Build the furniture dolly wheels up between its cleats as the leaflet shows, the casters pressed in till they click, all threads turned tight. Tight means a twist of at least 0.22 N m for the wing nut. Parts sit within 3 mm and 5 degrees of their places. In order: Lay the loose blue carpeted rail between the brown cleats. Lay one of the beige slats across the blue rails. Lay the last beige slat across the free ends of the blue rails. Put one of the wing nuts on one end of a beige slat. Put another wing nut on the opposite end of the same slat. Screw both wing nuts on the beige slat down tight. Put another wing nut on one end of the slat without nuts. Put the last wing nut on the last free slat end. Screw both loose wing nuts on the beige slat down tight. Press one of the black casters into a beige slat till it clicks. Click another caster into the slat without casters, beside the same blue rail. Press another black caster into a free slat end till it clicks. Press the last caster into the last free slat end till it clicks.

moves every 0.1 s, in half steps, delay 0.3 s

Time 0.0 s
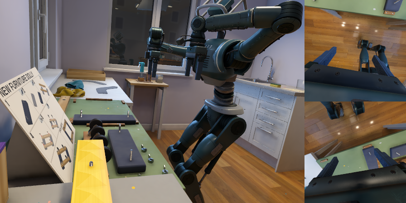C513 R502536530501600500519500402110e501494604 L545527473500600500481500598110e609464434

hold
B502501500
B507505501
B514510503
B522516505
B529521506
B535525507
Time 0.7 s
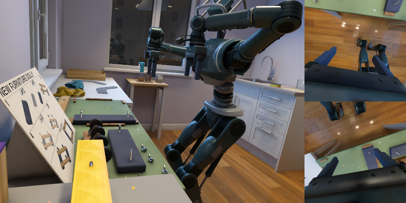C513 R500536528500600499520499402110e500494603 L544527471500600500481500598110e608464433

B539528508
B544531509
B547533510
B550536511
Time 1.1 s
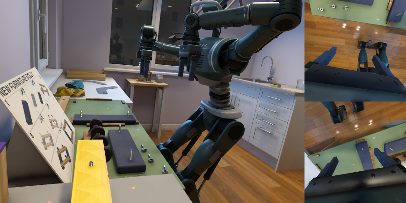C513 R489536514501600500521499402110e489494591 L534527458500600500479500598110e600464422

B552537511
B553537511
B551537511
B550536510
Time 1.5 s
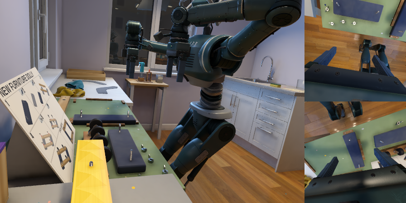C513 R473536492501600500525499403110e472494569 L520527437500600500476500597110e588464405

B548534510
B544532509
B540529508
B535525507
